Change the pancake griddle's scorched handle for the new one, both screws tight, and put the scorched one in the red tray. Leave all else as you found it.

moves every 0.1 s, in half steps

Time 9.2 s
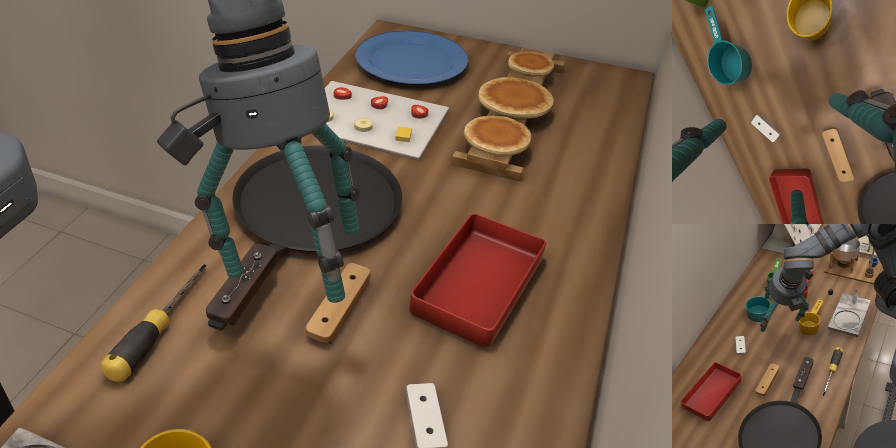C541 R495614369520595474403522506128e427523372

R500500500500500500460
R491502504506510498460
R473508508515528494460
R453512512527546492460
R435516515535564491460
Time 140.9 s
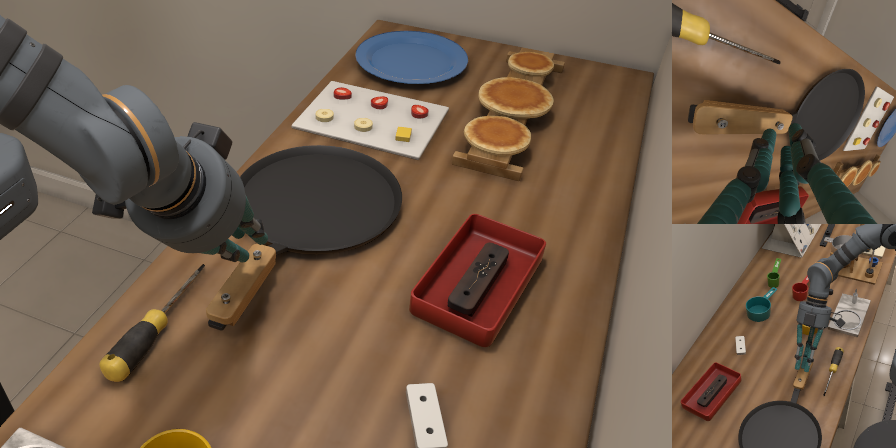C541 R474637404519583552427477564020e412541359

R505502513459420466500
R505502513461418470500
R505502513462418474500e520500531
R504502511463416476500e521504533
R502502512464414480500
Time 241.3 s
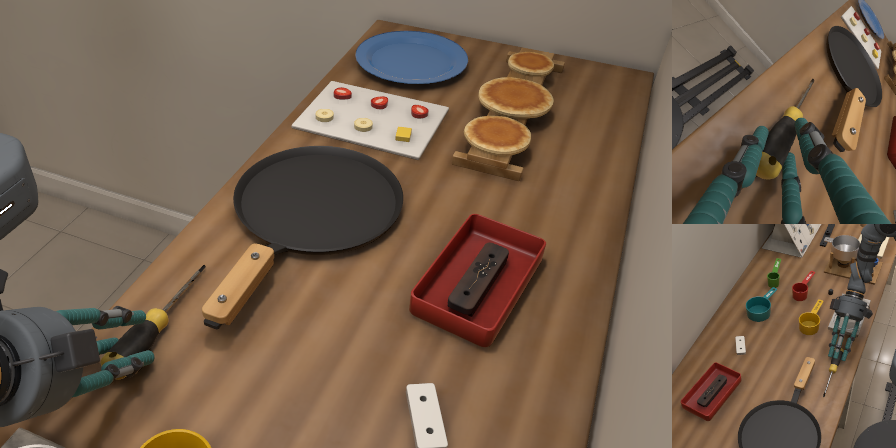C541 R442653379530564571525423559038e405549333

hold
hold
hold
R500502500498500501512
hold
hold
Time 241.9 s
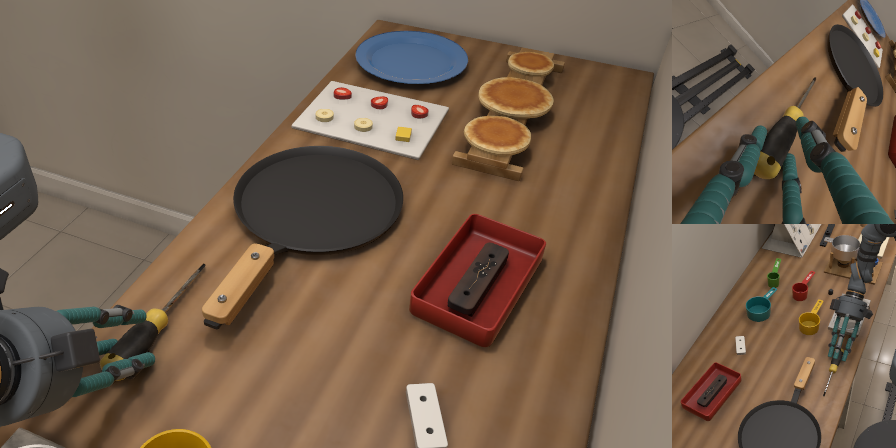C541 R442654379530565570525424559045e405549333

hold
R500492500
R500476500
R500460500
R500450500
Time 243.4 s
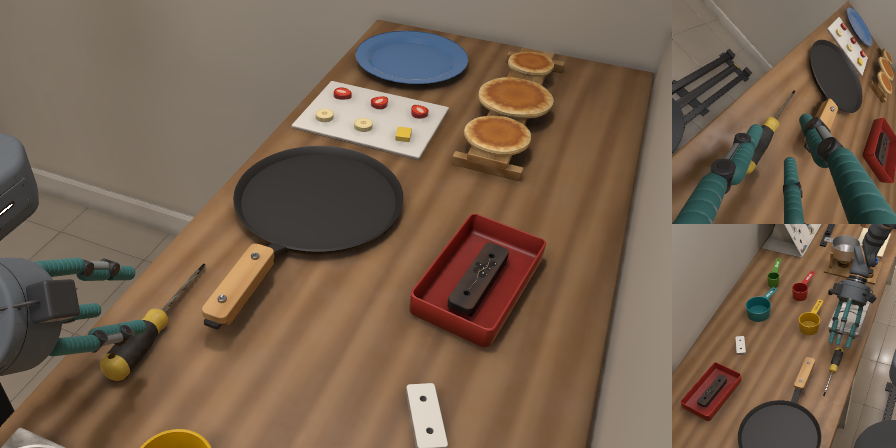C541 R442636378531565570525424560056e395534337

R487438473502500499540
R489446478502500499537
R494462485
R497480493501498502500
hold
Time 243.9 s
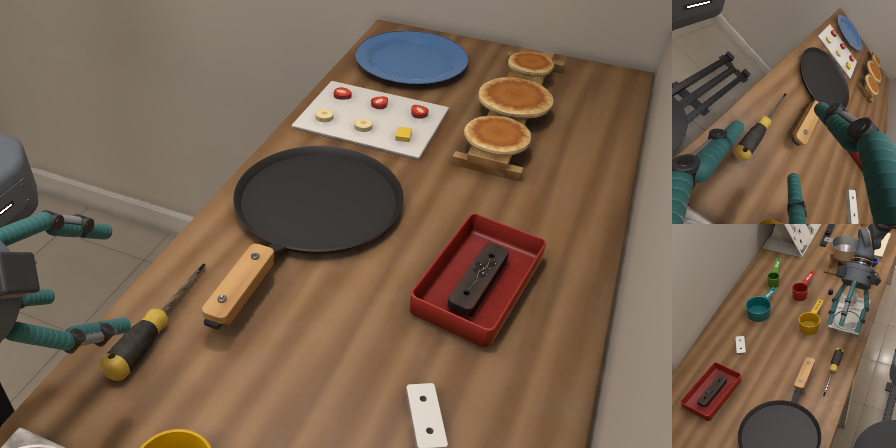C541 R439623373531565570526424559099e386528338

hold
hold
hold
hold
hold
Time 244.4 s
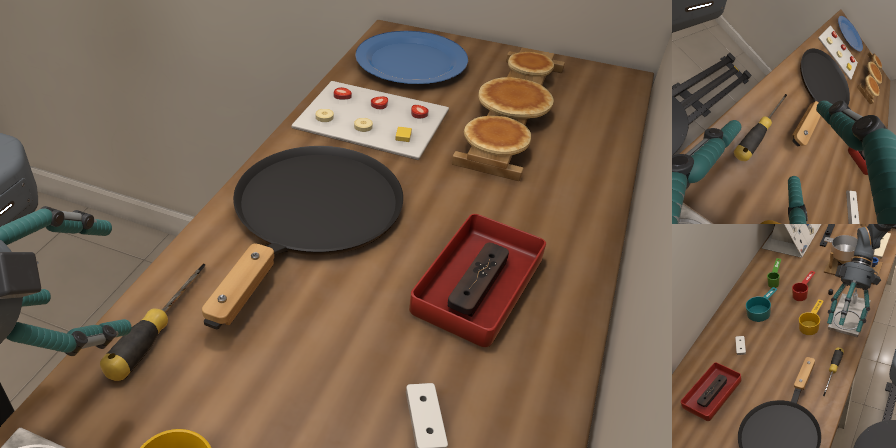C541 R439623373530565570525424559101e386528337

hold
hold
hold
hold
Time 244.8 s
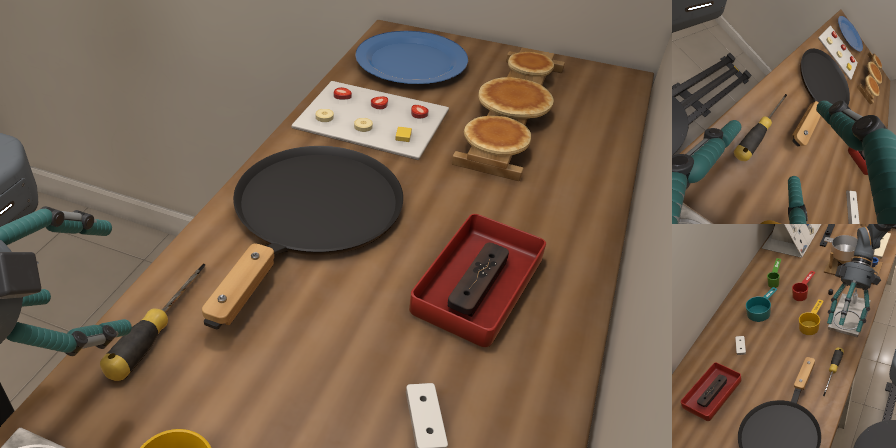C541 R439623373530565570525424559101e386528337

hold
hold
hold
hold
hold
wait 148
done
